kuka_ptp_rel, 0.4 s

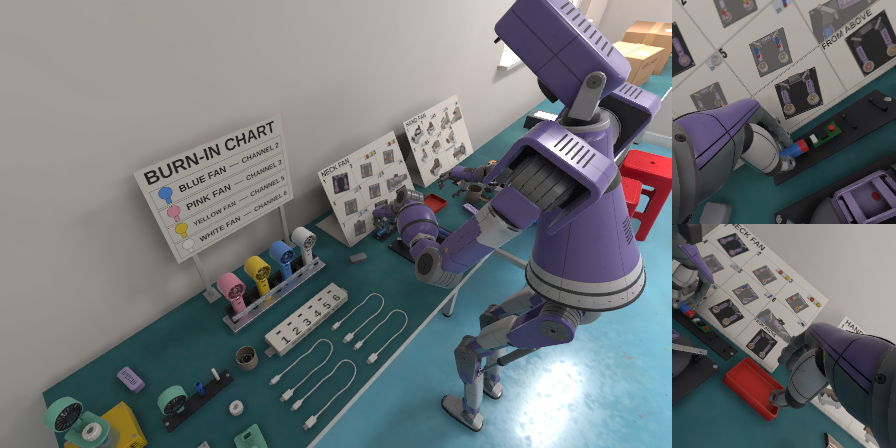R joints 31 61 -61 130 -21 -56 79, 399 -178 111, 39 2 -92, 91 15 38, 42, tips 15 18 125, 24 75 125, 6 75 125, -10 40 67. L joints 38 21 -43 95 4 -69 45, 494 86 30, 0 0 -100, -100 0 0, 13, tips 15 -33 125, 24 -60 126, 7 -61 125, -10 -40 62. Torso joints 497. Base. Camera -98 878 899, 56 -51 -65, -70 -71 -5

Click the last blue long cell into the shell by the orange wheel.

R: GRIP(42.1)
L: PTP_REL {A1 -4.37, A2 6.89, A3 -0.19, A4 9.87, A5 -0.63, A6 8.84, A7 -2.99}
L: GRIP(0.3)
L: SET_ring({ring_x 0.0, ring_y -1.0, ring_z -3.1})
